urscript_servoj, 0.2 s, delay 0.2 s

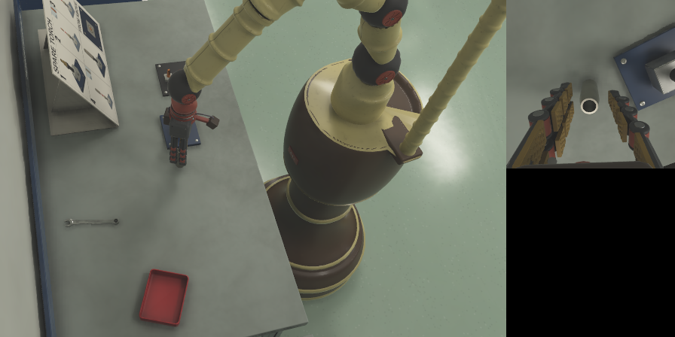R joints 7 16 32 97 0 35 27, 555 -63 69, -1 0 -100, -56 -83 0, 46. Torso joints 247. Base. Camera 932 759 1432, -33 -43 -84, -90 42 14
servoj([0.1211, 0.2738, 0.5589, 1.6967, 0.0010, 0.6134, 0.4745])
rq_move(165)
set_torso([0.247])
set_base([0.000, 0.000, 0.0000])

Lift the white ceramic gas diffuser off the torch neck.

servoj([0.1608, 0.1671, 0.4947, 1.7258, 0.0085, 0.7587, 0.3535])
rq_move(177)
